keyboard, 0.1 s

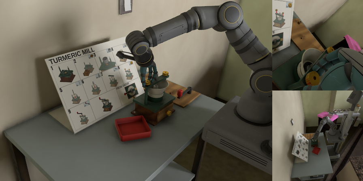R 67 459 868, 0 100 0, 56 0 83, 32, tips 13 17 105, 18 62 105, 3 62 105. Base. Camera 640, 2 50 86, 100 -5 0

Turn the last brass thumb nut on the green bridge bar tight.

> q12
